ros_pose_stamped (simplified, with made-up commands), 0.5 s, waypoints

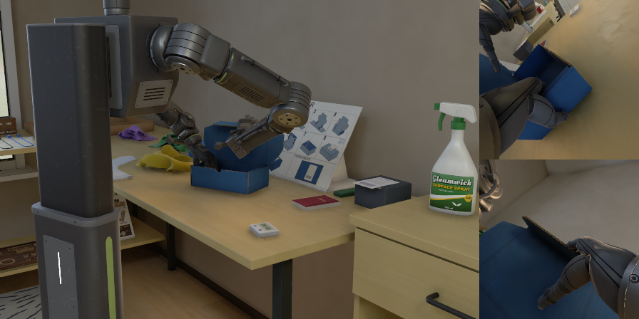R 588 -18 165, 76 39 -53, 47 24 85, 81, tips 13 -10 103, 18 91 103, 3 89 105, -10 90 102, -24 88 86. L 504 98 19, -1 0 -100, 1 100 0, 4, tips 13 -31 104, 18 -47 105, 4 -47 104, -10 -45 99, -23 -73 92. Base. Camera -915 -1043 478, 80 56 -21, 57 -82 0
right_pose: {position: {x: 0.5884, y: -0.0185, z: 0.1648}, orientation: {x: 0.456, y: 0.745, z: 0.415, w: 0.254}}
right_gripper: {position: 0.0806}
right_thumb: {thumb_x: 0.0127, thumb_y: -0.0104, thumb_z: 0.1033}
right_index: {index_x: 0.0176, index_y: 0.0906, index_z: 0.1032}
right_middle: {middle_x: 0.0034, middle_y: 0.0893, middle_z: 0.1050}
right_ring: {ring_x: -0.0102, ring_y: 0.0902, ring_z: 0.1019}
right_little: {little_x: -0.0240, little_y: 0.0879, little_z: 0.0857}
left_pose: {position: {x: 0.5044, y: 0.0982, z: 0.0188}, orientation: {x: -0.006, y: -1.000, z: 0.000, w: 0.003}}
left_gripper: {position: 0.0039}
left_thumb: {thumb_x: 0.0133, thumb_y: -0.0306, thumb_z: 0.1038}
left_index: {index_x: 0.0175, index_y: -0.0470, index_z: 0.1046}
left_middle: {middle_x: 0.0036, middle_y: -0.0471, middle_z: 0.1041}
left_ring: {ring_x: -0.0096, ring_y: -0.0451, ring_z: 0.0992}
left_little: {little_x: -0.0233, little_y: -0.0734, little_z: 0.0923}
base: {forward: 0.0000, left: 0.0000, turn_left: 0.000}

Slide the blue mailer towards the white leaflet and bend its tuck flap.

right_pose: {position: {x: 0.5865, y: -0.0163, z: 0.1640}, orientation: {x: 0.454, y: 0.747, z: 0.414, w: 0.253}}
right_gripper: {position: 0.0718}
right_thumb: {thumb_x: 0.0125, thumb_y: -0.0104, thumb_z: 0.1028}
right_index: {index_x: 0.0181, index_y: 0.0769, index_z: 0.1066}
right_middle: {middle_x: 0.0036, middle_y: 0.0888, middle_z: 0.1049}
right_little: {little_x: -0.0234, little_y: 0.0881, little_z: 0.0852}
left_pose: {position: {x: 0.5029, y: 0.0998, z: 0.0191}, orientation: {x: -0.005, y: -1.000, z: 0.001, w: 0.003}}
left_gripper: {position: 0.0000}
left_thumb: {thumb_x: 0.0142, thumb_y: -0.0548, thumb_z: 0.0926}
left_index: {index_x: 0.0165, index_y: -0.0310, index_z: 0.0966}
left_middle: {middle_x: 0.0037, middle_y: -0.0441, middle_z: 0.1029}
left_ring: {ring_x: -0.0096, ring_y: -0.0391, ring_z: 0.0952}
left_little: {little_x: -0.0231, little_y: -0.0735, little_z: 0.0925}
base: {forward: 0.0050, left: -0.0037, turn_left: 0.007}
